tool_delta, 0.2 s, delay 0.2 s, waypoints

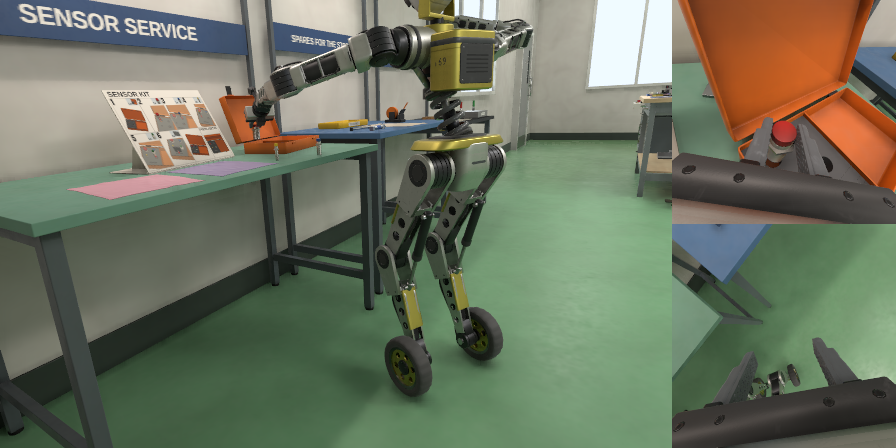R 432 -92 1898, -10 95 28, 94 0 34, 70. L -341 73 1803, -35 47 81, 91 0 40, 29. Base. Camera 1011, -1 28 96, 100 5 0

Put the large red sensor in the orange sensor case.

R500500500500500500500 L492500503500501501490 B500500501
